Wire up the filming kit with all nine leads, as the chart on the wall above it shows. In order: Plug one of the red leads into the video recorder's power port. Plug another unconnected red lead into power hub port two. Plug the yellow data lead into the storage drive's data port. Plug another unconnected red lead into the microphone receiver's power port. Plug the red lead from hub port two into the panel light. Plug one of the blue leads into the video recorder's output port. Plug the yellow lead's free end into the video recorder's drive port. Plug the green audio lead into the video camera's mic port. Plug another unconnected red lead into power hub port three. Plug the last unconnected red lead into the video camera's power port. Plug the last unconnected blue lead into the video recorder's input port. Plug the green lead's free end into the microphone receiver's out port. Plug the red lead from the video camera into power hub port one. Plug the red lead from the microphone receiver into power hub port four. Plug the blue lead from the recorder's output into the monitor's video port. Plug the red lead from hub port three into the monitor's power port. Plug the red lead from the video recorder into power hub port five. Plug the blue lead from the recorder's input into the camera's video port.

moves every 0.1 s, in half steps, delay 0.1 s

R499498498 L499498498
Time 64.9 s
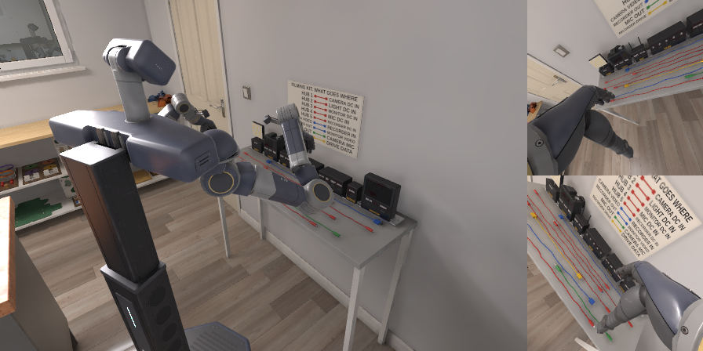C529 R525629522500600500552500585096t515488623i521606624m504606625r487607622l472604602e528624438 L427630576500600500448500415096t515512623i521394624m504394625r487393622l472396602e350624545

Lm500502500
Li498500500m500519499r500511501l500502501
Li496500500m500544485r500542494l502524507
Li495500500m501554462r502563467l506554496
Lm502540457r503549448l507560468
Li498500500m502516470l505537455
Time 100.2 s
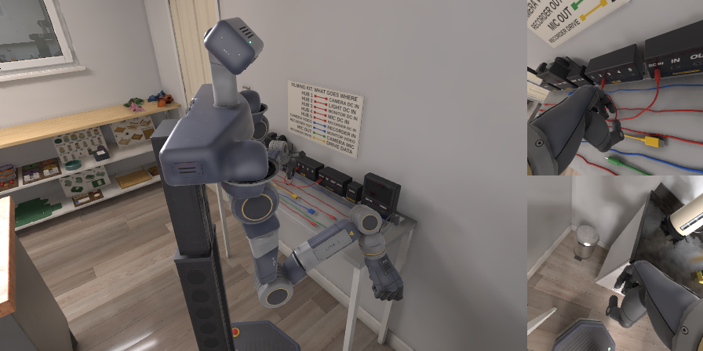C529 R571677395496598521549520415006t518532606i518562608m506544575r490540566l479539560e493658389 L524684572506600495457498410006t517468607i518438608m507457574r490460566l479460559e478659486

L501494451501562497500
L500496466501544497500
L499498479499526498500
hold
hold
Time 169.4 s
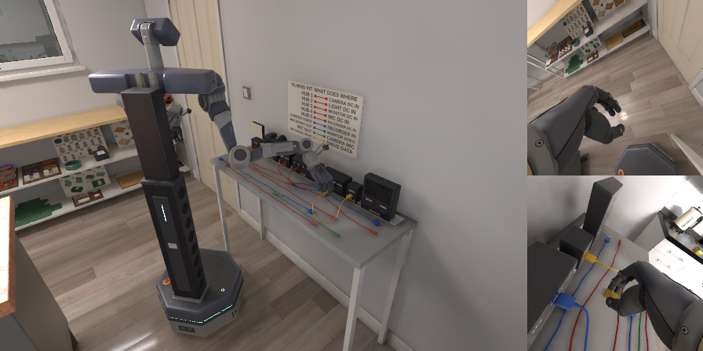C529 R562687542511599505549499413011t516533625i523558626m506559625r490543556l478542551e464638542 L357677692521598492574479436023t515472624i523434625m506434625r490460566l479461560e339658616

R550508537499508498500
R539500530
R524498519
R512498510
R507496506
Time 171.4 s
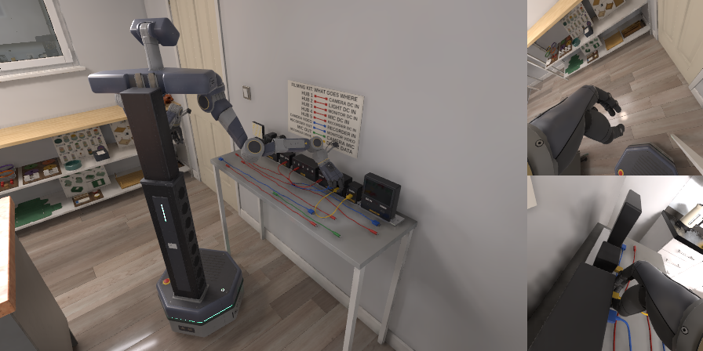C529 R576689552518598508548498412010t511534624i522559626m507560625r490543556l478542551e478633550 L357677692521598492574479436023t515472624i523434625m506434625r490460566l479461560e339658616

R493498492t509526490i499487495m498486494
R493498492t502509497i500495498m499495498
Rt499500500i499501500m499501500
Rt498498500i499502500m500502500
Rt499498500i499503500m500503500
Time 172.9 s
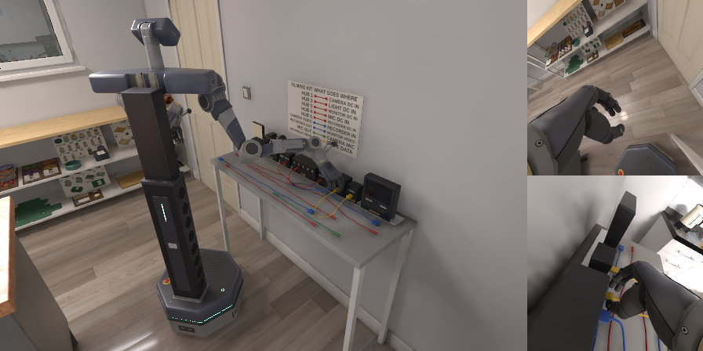C529 R573686550519598508548498413023t515528625i524566626m507566626r490541565l478539559e474634546 L357677693520598492574479436023t515472624i523434625m506434625r490460566l479461560e339658616

R454472474500494500500r500499501e452518481
R445484480501486502500
R434494495499468503500
R424500509498448505500
R418502520498436505500
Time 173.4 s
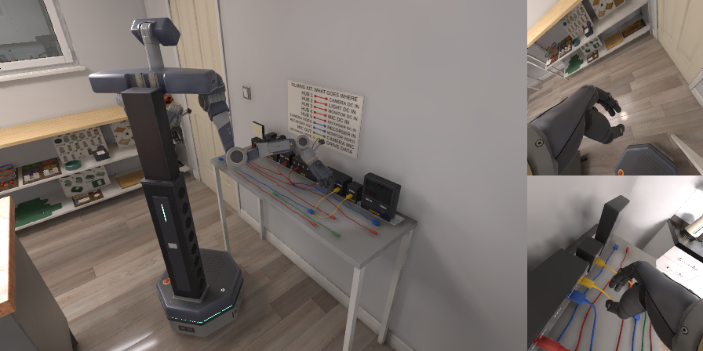C529 R559682546516598511564498423023t515528625i524566626m507566626r490540566l478539559e460639542 L357677692520598492574479436023t515472624i523434625m506434625r490460566l479461560e339658616

R413502524497430503500
R410502527497426503500
R410502527497426503500
R409502525495426504500
R409502525495426504500
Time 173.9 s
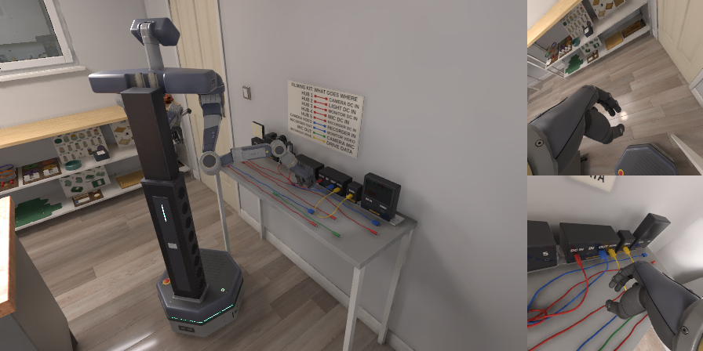C529 R535683554505599513598498479023t515528625i524566626m507566626r490540566l478539559e433640536 L357677692520598492574479436023t515472624i523434625m506434625r490460566l479461560e339658616

R409504525496428501500
R409504525496428501500e447458477
R415504525496430501500e453484500
R424502524496436501500e462494508
R444502517498454501500e477492502
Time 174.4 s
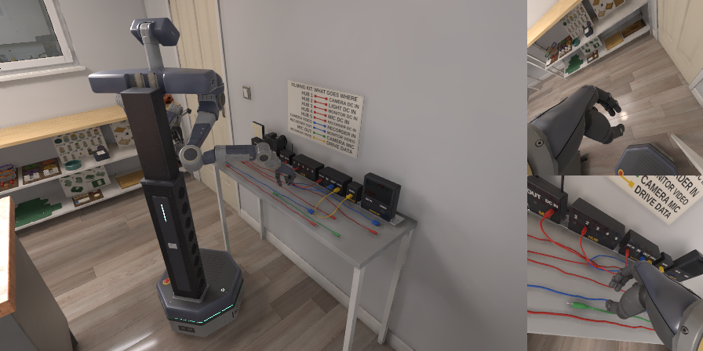C529 R512683561497600508590499544023t515528625i524566626m507566626r490540566l478539559e416630529 L357677692521598492574479436023t515472624i523434625m506434625r490460566l479461560e339658616

R469502507498474501500
R485502501501488502500
hold
hold
hold
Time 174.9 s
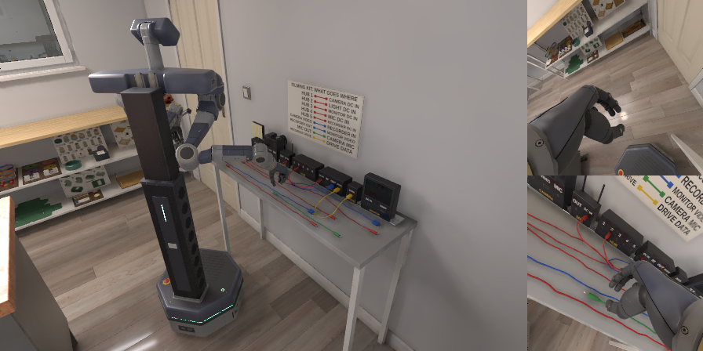C529 R505684563496600506580499560023t515528625i524566626m507566626r490540566l478539559e412628530 L357677692521598492574479436023t515472624i523434625m506434625r490460566l479461560e339658616

hold
Rt500496501i500506501m499496497
Rt500484502i498519502m498484485
Rt500471501i496531501m499477467
Rt501467498i493531497m501484457
Rt501476496i494519495m501494470
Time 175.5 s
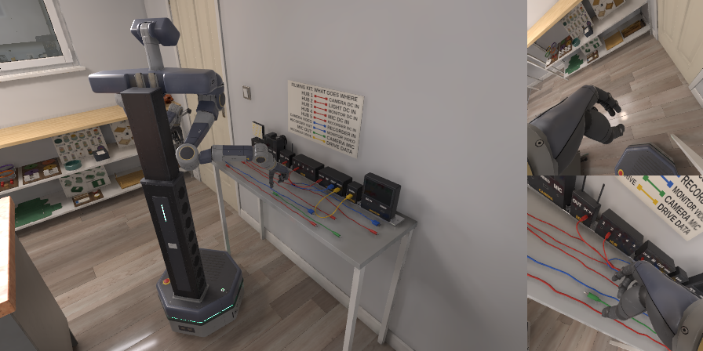C529 R505684563496600507580500560055t515500626i519597627m505543591r490540566l478539559e412628530 L357677692521598492574479436023t515472624i523434625m506434625r490460566l479461560e339658616

Ri496508497
Rm500500495
Rm500501496
hold
hold
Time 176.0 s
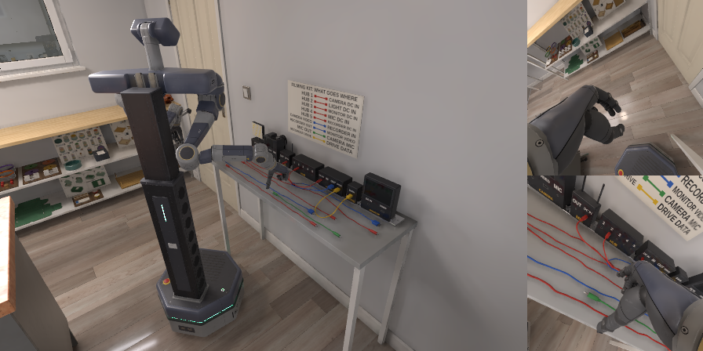C529 R505684563496600506580500560070t515488623i516603625m506543575r490540566l478539559e412628530 L357677692521598492574479436023t515472624i523434625m506434625r490460566l479461560e339658616

hold
R498512501t500512502i500494501
R498526501t500516501i500488501
R497540499t499516497i499490500
R499546498t499512491i499495498
R500532500t501512484i500493489
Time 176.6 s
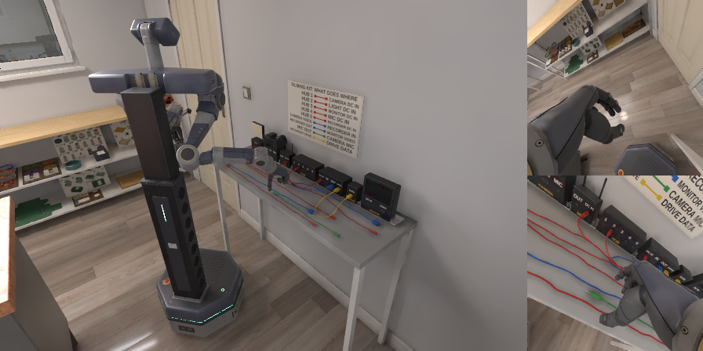C529 R505689563495600507580500560048t515504624i515590626m506544574r490540566l478539559e412630531 L357677692521598492574479436023t515472624i523434625m506434625r490460566l479461560e339658616

R500514500t501509486i501489483
Rt501511491i501490484
R497500499t501510497i501491492
Rt501512499i501490498
Rt501509500i502488500
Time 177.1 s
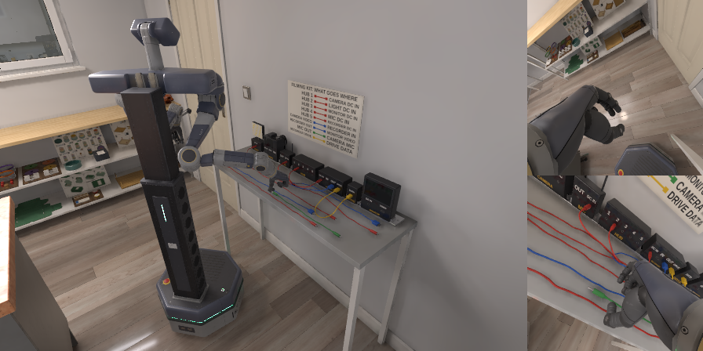C529 R505694563496600507580500560023t517521607i516576608m506544574r490540566l478539559e413632532 L357677692521598492574479436023t515472624i523434625m506434625r490460566l479461560e339658616

Ri501490500
Ri500495500
Rt500499500i500499500
Rt500499498i501494497m500500499r500500499l501500499
Rt500499500i500498500m501500500r500500501l501500500
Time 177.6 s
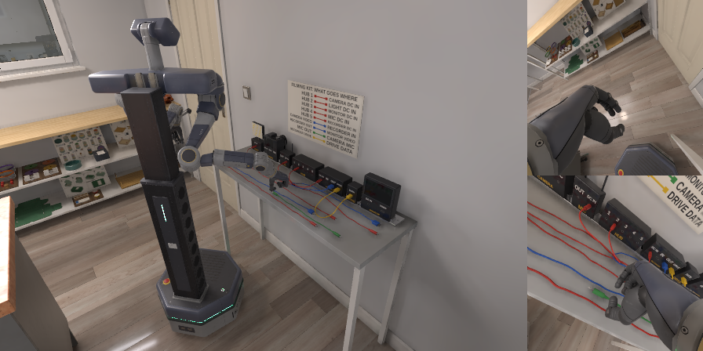C529 R505694563496600507580500560008t518530607i518564608m506543574r490540566l478539559e413632532 L357677692521598492574479436023t515472624i523434625m506434625r490460566l479461560e339658616

Rt500503499i500497499m501500500r500501500
Rt501510497i502492497m500500498r500501498l500500498
Rt500502500i500499500m499500500r499500500l500500501
Ri499504501m499500501r500499501l500500501
hold
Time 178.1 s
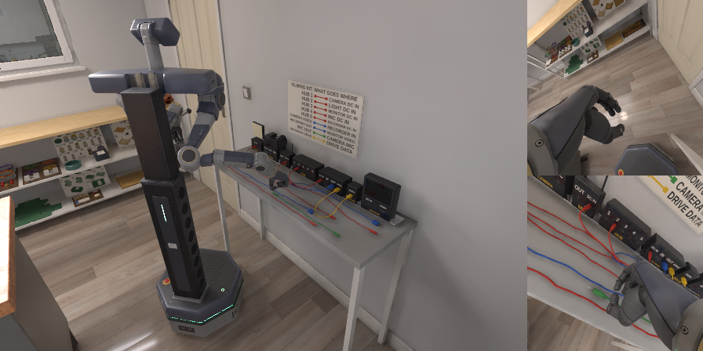C529 R505694563496600506580500560000t518536604i519556605m506543573r490541565l479539558e413632532 L357677692521598492574479436023t515472624i523434625m506434625r490460566l479461560e339658616

R498500501
R494506507498500501500i500501501
R492514512
R492528512
R494540507499500498500
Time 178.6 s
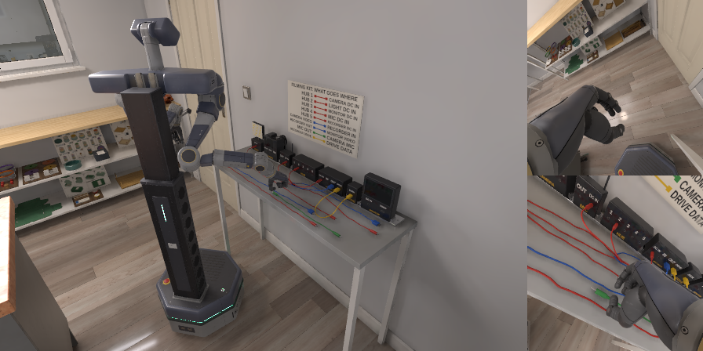C529 R504695564495600506580500560006t517532606i518563608m506543574r490540566l479539560e412632533 L357677692521598492574479436023t515472624i523434625m506434625r490460566l479461560e339658616

R497540503
R497536499
R499526498
R500514500t500504500i500495500
Rt500505500
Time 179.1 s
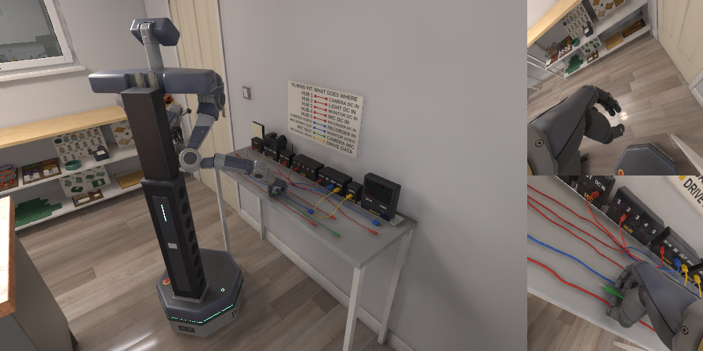C529 R504705565496600506580500559005t518532606i518562607m506543574r490540566l479539560e412635536 L357677692521598492574479436023t515472624i523434625m506434625r490460566l479461560e339658616

Ri500496501
Ri500501500
Rt501503498i501495498l500500499
Rt502515490i503484490m500500497r500500498l500500498
R495506498t504524481i506475482r500500497l501500497
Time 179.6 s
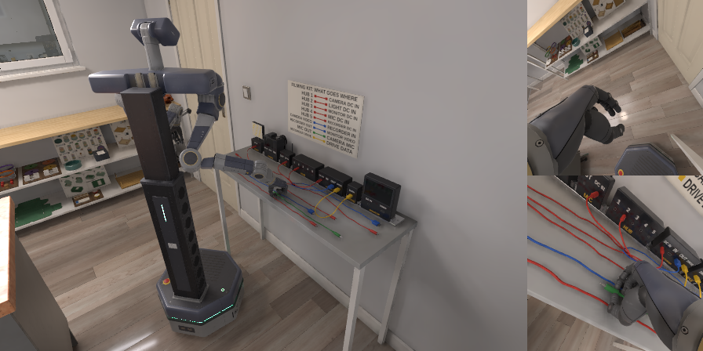C529 R504705565497600506580499559000t518537606i518560607m506543574r490540566l479539560e413636536 L357677692521598492574479436023t515472624i523434625m506434625r490460566l479461560e339658616

R495506498499500503500t504526479i506473479m500500497r500500497
Rm500500497r500500497l501501497
Rm500500497r500500497
Rt504525480i507472479m500500497r500500497l500500498
Rm500500497r500500497l500500498
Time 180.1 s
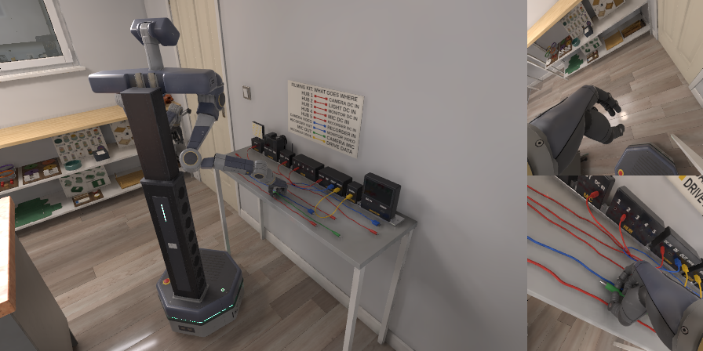C529 R504705565496600506581500559000t518539604i519560607m506543569r490540562l479540555e413636536 L357677693521597492574479436023t515472624i523434625m506434625r490460566l479461560e339658616

hold
R497504497t504525479i507471478m500500497r500501497l500501498
R497494497
R494476502
R490448525t504526479m500501498r499501499l500501499
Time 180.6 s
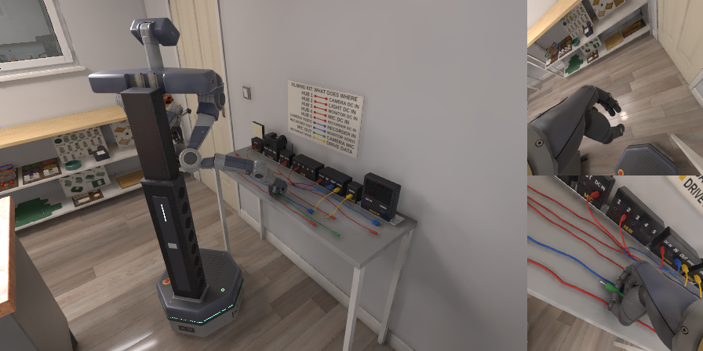C529 R504705565496600505580500559000t518540605i518559607m506543565r490540557l479541552e412635536 L357677692521598492574479436023t515472624i523434625m506434625r490460566l479461560e339658616

R482428554
R472430585
R463444608m500501500r500502499l500500499
R461466617
R461488619
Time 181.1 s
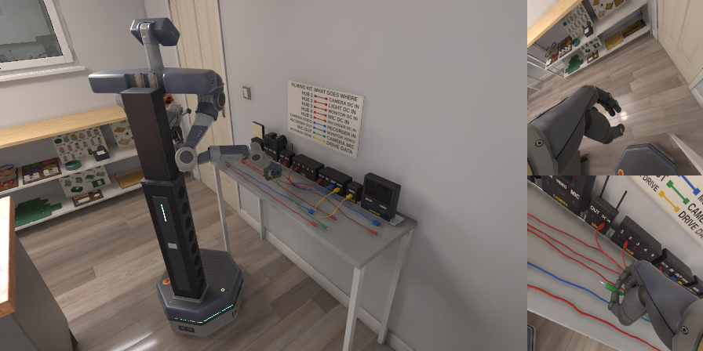C529 R497688586496600505580500559000t518540605i518560607m506545563r490542556l478542551e407635539 L357677692521598492574479436023t515472624i523434625m506434625r490460566l479461560e339658616

R461498619500506500500
R461500619499514503500
R464498610499528503500e507538548
R466498598499540503500e515534546
R468500591499552503500e524538553
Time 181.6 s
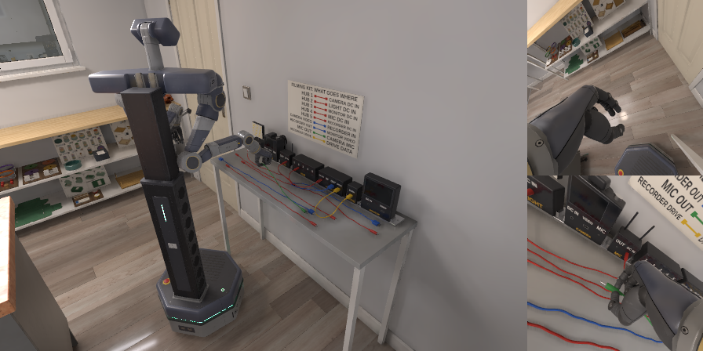C529 R487687615495600505587502550000t518540605i518560607m506545563r490543556l478542551e408644550 L357677693521598492574479436023t515472624i523434625m506434625r490460566l479461560e339658616

R470500586499564503500e545546564
R478498566501570502500
R488496537501574502500
R494498513501574502500
R496498501501574504500
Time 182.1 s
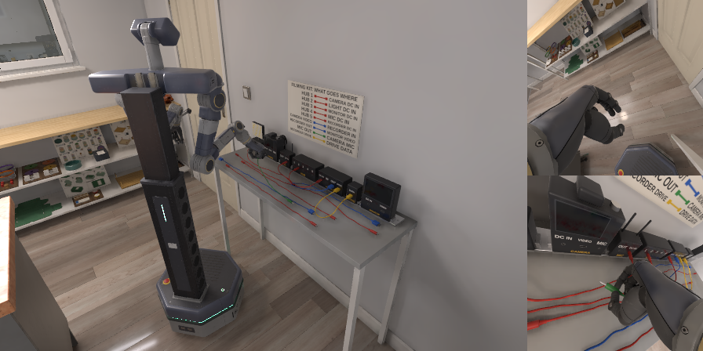C529 R480687635497600507600504492000t518540605i518560607m506545563r490543556l478542551e419654566 L357677693521598492574479436023t515472624i523434625m506434625r490460566l479461560e339658616

R497500499502572506500
R497502499502572506500
R497502499501562504500
R497500499501540502500
R497500497501520502500
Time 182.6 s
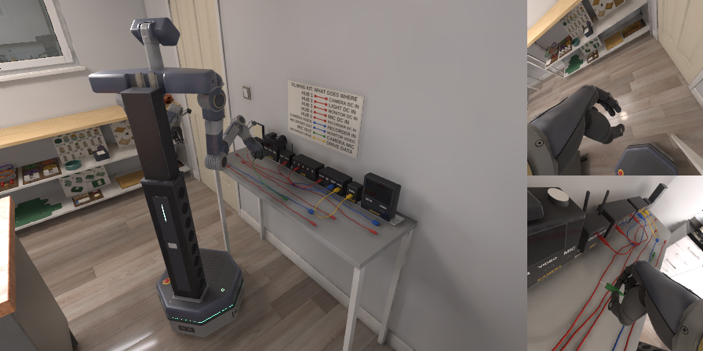C529 R480687636501599510571507430000t518540605i518560607m506545563r490543556l478542551e433659581 L357677693521598492574479436023t515472624i523434625m506434625r490460566l479461560e339658616

R499500496501510502500
hold
R499500498
hold
hold
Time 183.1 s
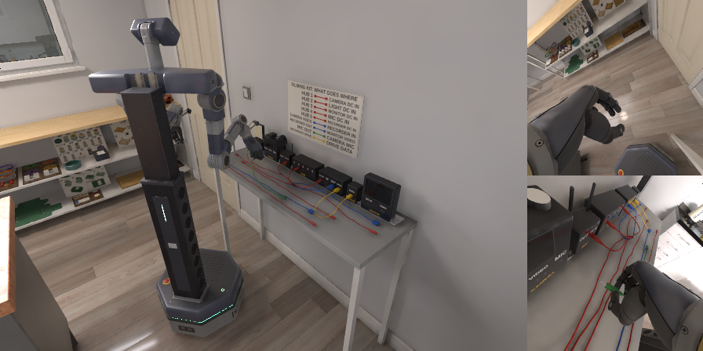C529 R480687636501599511566508425000t518540605i518560607m506545563r490543556l478542551e434659582 L357677692521598492574479436023t515472624i523434625m506434625r490460566l479461560e339658616

hold
R506504504500502500500
R513510512500508500500
R526520524502514499500
R536526533504518499500
R544524537503516497500e530496546
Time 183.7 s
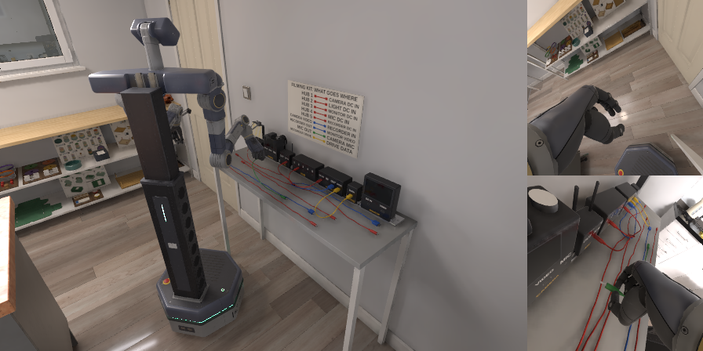C529 R483690639501599511561508421000t518540605i518560607m506545563r490543556l478542551e437659586 L357677692521597492574479436023t515472624i523434625m506434625r490460566l479461560e339658616

R546518538503512497500
R542508533502508499500
R537500525
R528498517
R518498513
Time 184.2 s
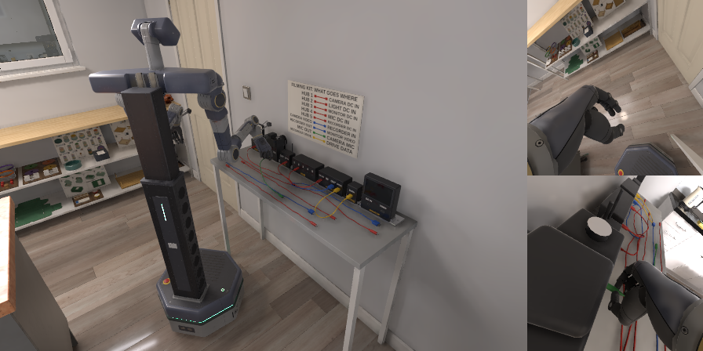C529 R495694649504599512553508416000t518540605i518560607m506545563r490543556l478542551e445657597 L357677693521598492574479436023t515472624i523434625m506434625r490460566l479461560e339658616

R512498508501502497500
R515498511503504497500
R518498515505504496500
R522498518504504494500
R527500520502504495500
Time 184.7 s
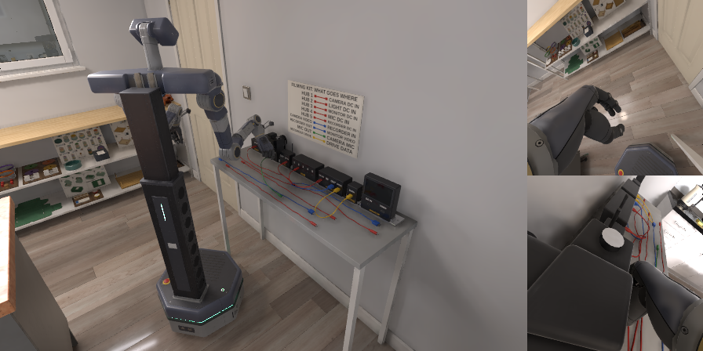C529 R498694650505599512551508414000t516541605i518560608m506545563r490543556l478542551e447656600 L356677692521597492573479436023t515472624i523434625m506434625r490460566l479461560e339658616

R527500522503502497500
R527498520
R522498519
hold
hold
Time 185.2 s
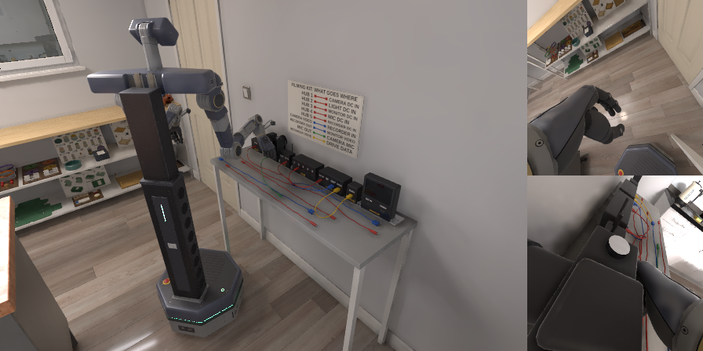C529 R500694652507599512548508412000t512541604i518561608m506545563r490543556l478542551e449656602 L356677692521597492573479436023t515472624i523434625m506434625r490460566l479461560e339658616

R516500515
hold
hold
R511498513
R509498512
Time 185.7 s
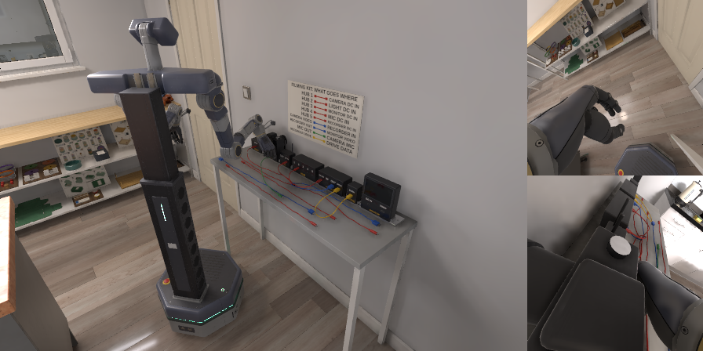C529 R500694652507599513548508412000t512542604i518561608m506545563r490543556l478542551e449656602 L356677692521597492573479436023t515472624i523434625m506434625r490460566l479461560e339658616

R505500509
R503500507
R505498509
R512498510
R518498513
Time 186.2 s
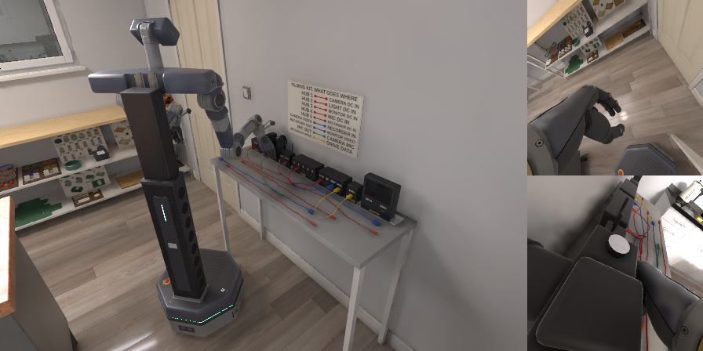C529 R500694652508599513548508413000t513541604i518561608m506545563r490543556l478542551e448656601 L357677692521597492574479436023t515472624i523434625m506434625r490460566l479461560e339658616

R520498514
R521498516
R521500516
R521500516
hold
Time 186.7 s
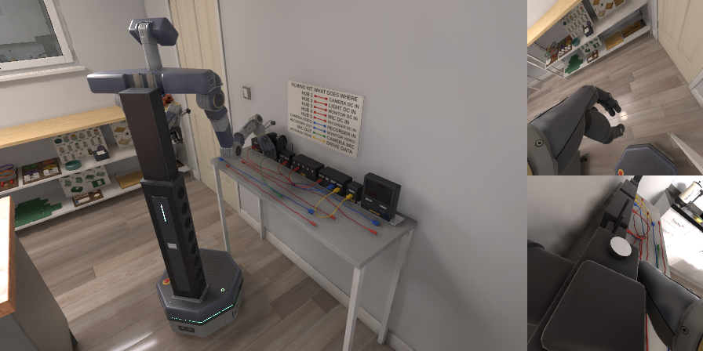C529 R500694652507599512548508413000t512542604i518561608m506545563r490543556l478542551e449656602 L356677692521597492573479436023t515472624i523434625m506434625r490460566l479461560e339658616

hold
hold
hold
hold
R513498512502496499500
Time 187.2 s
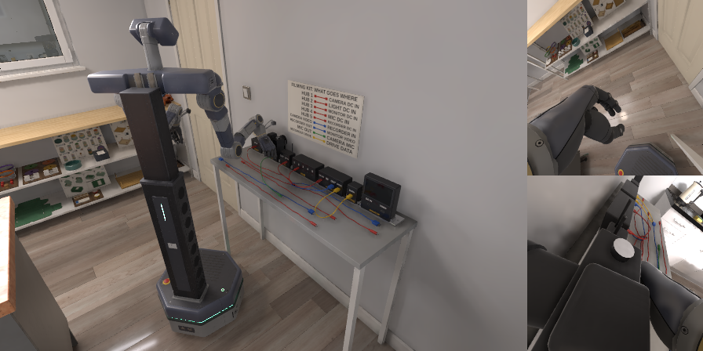C529 R501694652507599513548508413000t512542604i518561608m506545563r490543556l478542551e449656602 L356677692521597492574479436023t515472624i523434625m506434625r490460566l479461560e339658616

R510498509502492499500
R506498504501488502500
R500498500499486503500
R495500498499486503500
R492498495499488503500
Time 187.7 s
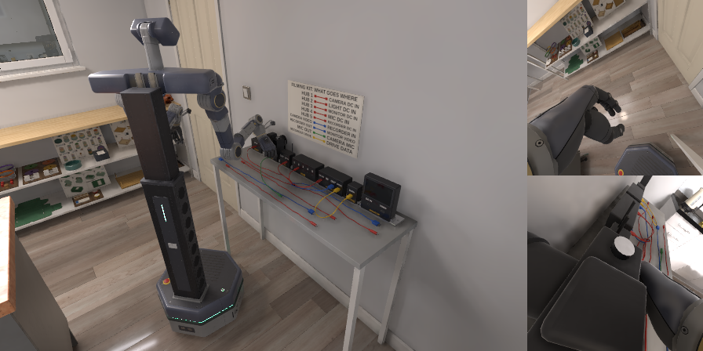C529 R500694652504599513556508417000t514541604i518560608m506545563r490543556l478542551e448656600 L357677693521598492574479436023t515472624i523434625m506434625r490460566l479461560e339658616

R491498493499490503500
hold
R496498495
hold
hold
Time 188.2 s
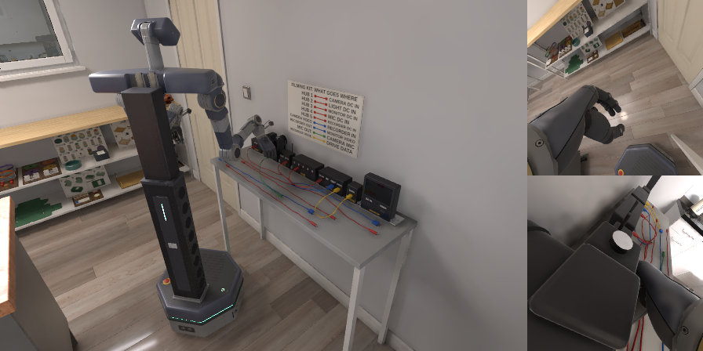C529 R499694651503599512559508420000t515541605i518560607m506545563r490543556l478542551e447657598 L357677693521598492574479436023t515472624i523434625m506434625r490460566l479461560e339658616

hold
hold
hold
R500498496
hold
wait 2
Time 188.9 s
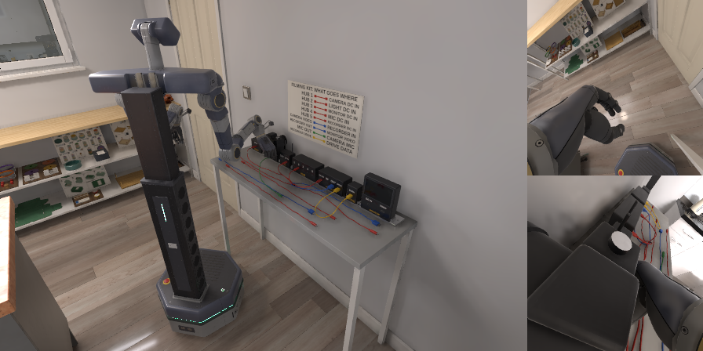C529 R499694651503599512559508420000t515541605i518560607m506545563r490543556l478542551e447657598 L357677693521598492574479436023t515472624i523434625m506434625r490460566l479461560e339658616

R492498495
R486498490t507524479i507470477
R477498483
R467498476
R464496473
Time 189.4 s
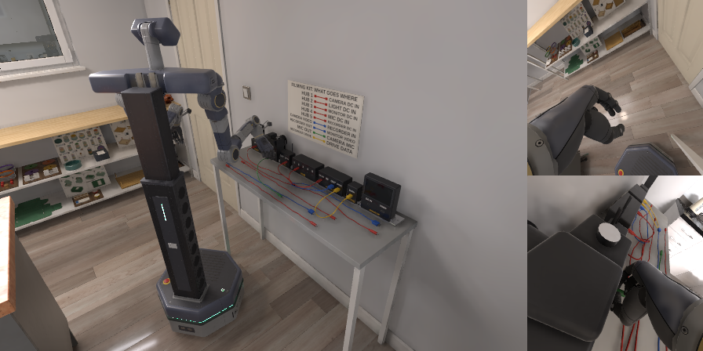C529 R496694648503599512559508420000t514541604i518560607m506545563r490543556l478542551e445658596 L357677693521598492574479436023t515472624i523434625m506434625r490460566l479461560e339658616

R464490473
R467484476
R471480481
R482484487
R493492494
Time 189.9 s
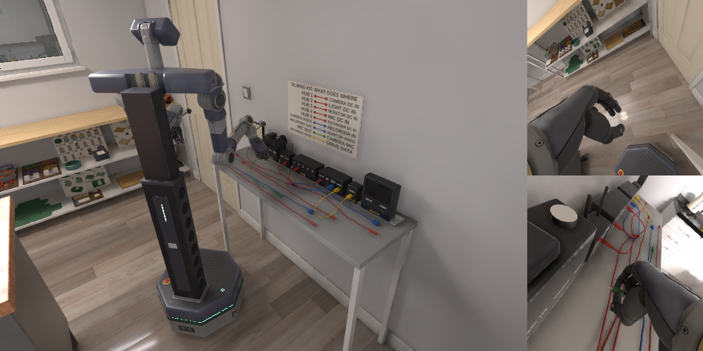C529 R487691642503599513559508420000t514541604i518560607m506545563r490543556l478542551e439659589 L357677693521598492574479436023t515472624i523434625m506434625r490460566l479461560e339658616

R497498497500500500500
hold
R499498498
hold
R499498498500498500500
R501500502499490498500
R505500507497476499500
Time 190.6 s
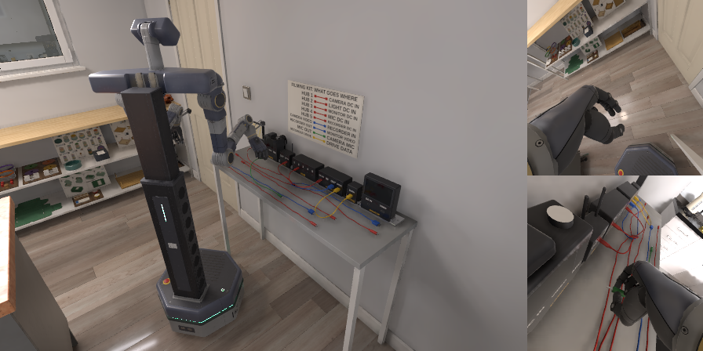C529 R487690642503599512560508420000t514541604i518560607m506545563r490543556l478542551e439659589 L357677693521598492574479436023t515472624i523434625m506434625r490460566l479461560e339658616

R507500514495456498500
R510500522494438496500
R512510526493432494500
R514520525495434493500
R509534518496448495500t506524479
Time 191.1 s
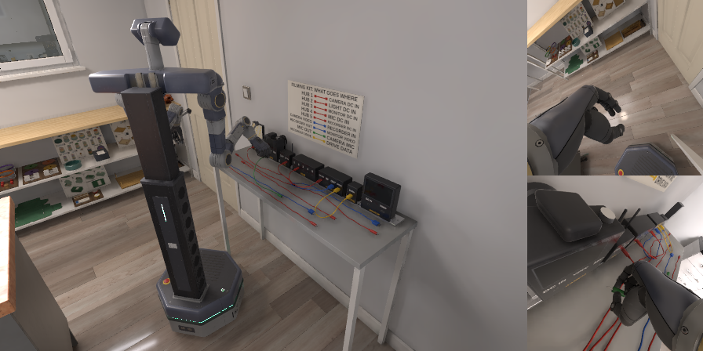C529 R490691647501600508588503453000t515541604i518560607m506545563r490543556l478542551e436659584 L357677693521598492574479436023t515472624i523434625m506434625r490460566l479461560e339658616

R504544511499466496500
R501548504501484497500
R499544498
R499532498
R499520498t505519485i505475484
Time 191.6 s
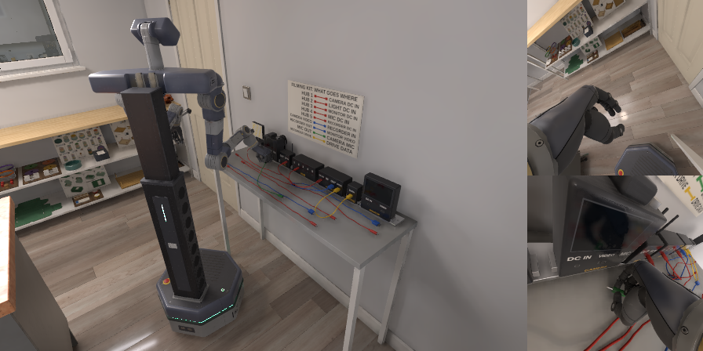C529 R491703650501600507598500480000t513541604i518560608m506545563r490543556l478542551e431658579 L357677693521598492574479436023t515472624i523434625m506434625r490460566l479461560e339658616

R499510498t502507496i502490496
Rt500499500i500501500
Rt500499500i499503500
Rt501497500i499504500
Rt500496500i499504500
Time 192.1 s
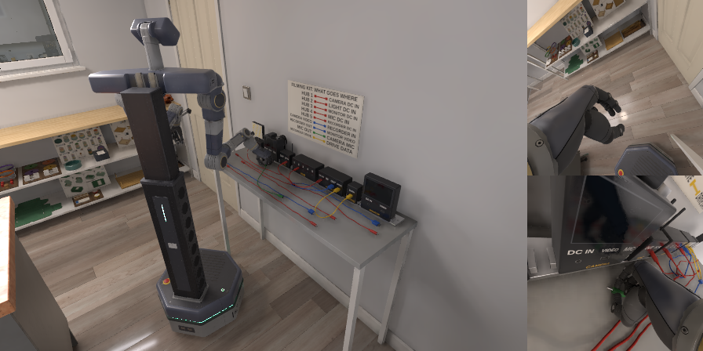C529 R491705650502600507598500480000t513539604i518562608m506545563r490543556l478542551e431658579 L357677692521598492574479436023t515472624i523434625m506434625r490460566l479461560e339658616

Rt501496500
Rt500498500i499503500
hold
Ri500502500
hold
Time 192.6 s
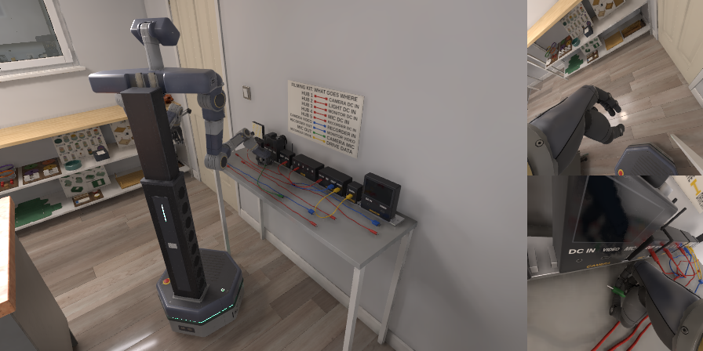C529 R491706650502600507598500480005t513535604i517566607m506545563r490543556l478542551e431658579 L357677693521597492574479436023t515472624i523434625m506434625r490460566l479461560e339658616

Ri500501501
hold
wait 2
Ri500500501
hold
hold
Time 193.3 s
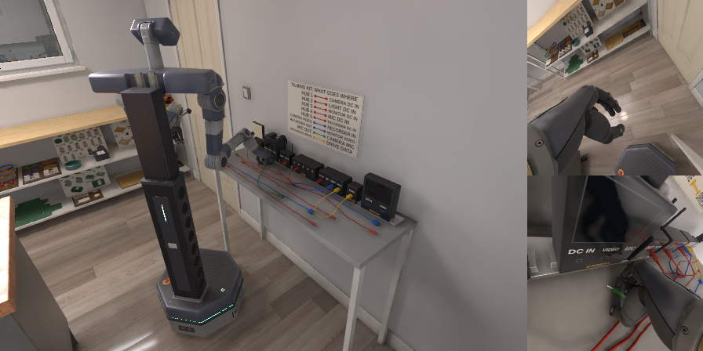C529 R491705650502600507598500480006t513535604i518566608m506545563r490543556l478542551e431658579 L357677693521597492574479436023t515472624i523434625m506434625r490460566l479461560e339658616

R499500498
hold
hold
hold
hold
Ri501500500
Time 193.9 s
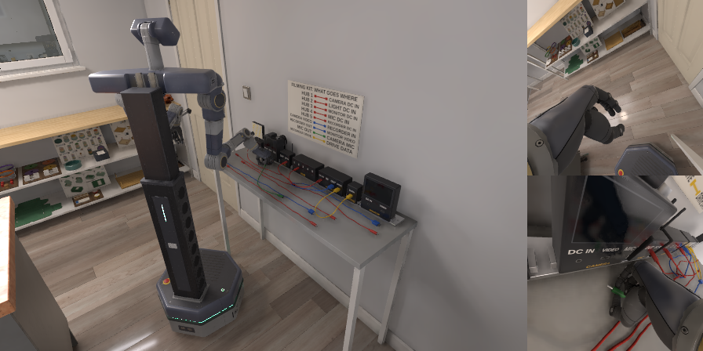C529 R491705650502600507598500480005t513535604i518566608m506545563r490543556l478542551e431658579 L357677693521597492574479436023t515472624i523434625m506434625r490460566l479461560e339658616

hold
R497500493
R497498486
R497498482i499500500
R497500482
Rt502497501i499498500m500499505r500498504l500499504
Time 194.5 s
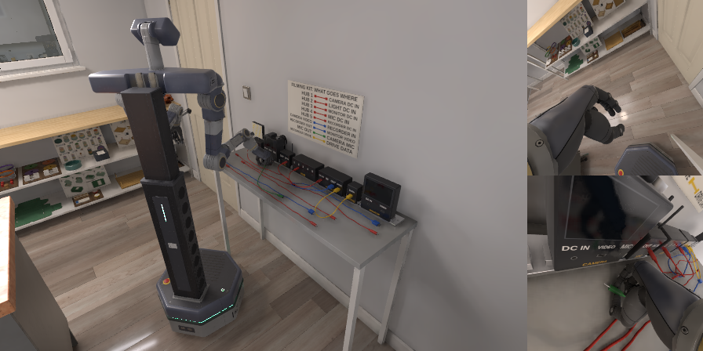C529 R491705647502600507598500480005t513535604i518566608m506545563r490543556l478542551e430658577 L357677693521598492574479436023t515472624i523434625m506434625r490460566l479461560e339658616

R499500496t505500502i500497500m500498511r500497510l501497509
Rt504502502i500495501m500499510l501498508
Ri500495500
R497502499i501495500
R497502499t500501500i500497500
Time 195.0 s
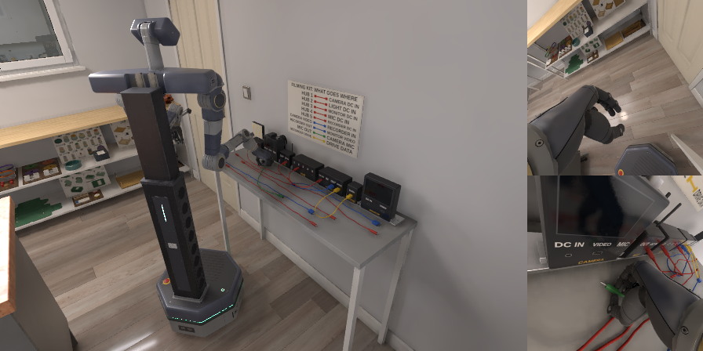C529 R491705646502600507598500480001t517536607i518561608m506543573r490540565l479539559e429658576 L357677693521598492574479436023t515472624i523434625m506434625r490460566l479461560e339658616

Rt501507495i502491495m500500499r500500499l500500499
Rt503518487i504481487m500500497r500500497l500500497
Rt505527478i507474479l501500497
Rt505526480i506476481m500500497r500500497
Rt504526481i506474481m500500497r500500497l501501498
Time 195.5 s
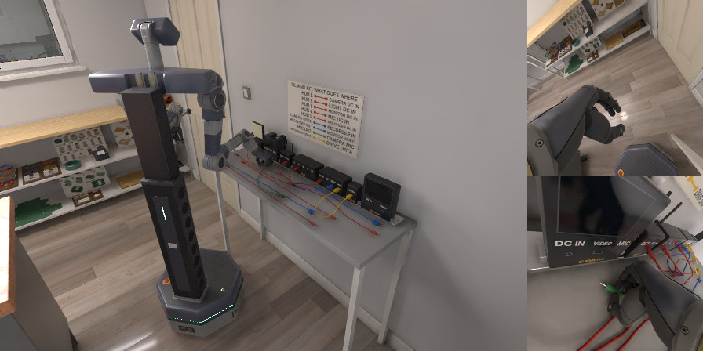C529 R490706646502600507598500480000t518538604i519558606m506544571r490540563l479539557e429658576 L357677693521598492574479436023t515472624i523434625m506434625r490460566l479461560e339658616

Rm500500497l501500498
Ri506474480m500500497r500500497l500500498
Rm500500497l500500498
Rm500500497r500501497l500500498
hold
